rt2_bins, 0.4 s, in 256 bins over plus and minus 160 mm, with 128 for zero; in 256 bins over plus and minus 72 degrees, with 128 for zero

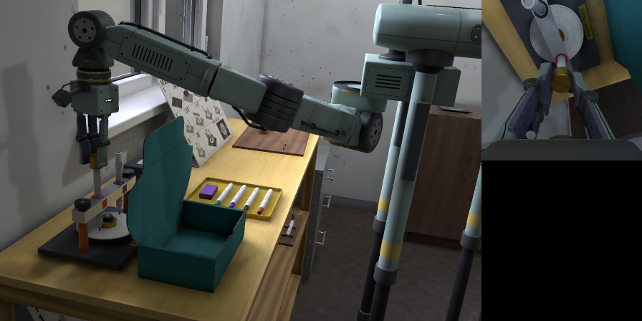R 721 385 199, 0 0 -100, -92 38 0, 25. Base. Camera 235 1220 521, 21 -93 -32, -97 -24 7

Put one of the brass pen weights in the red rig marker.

0 126 125 122 128 128 128 225 128 128 128
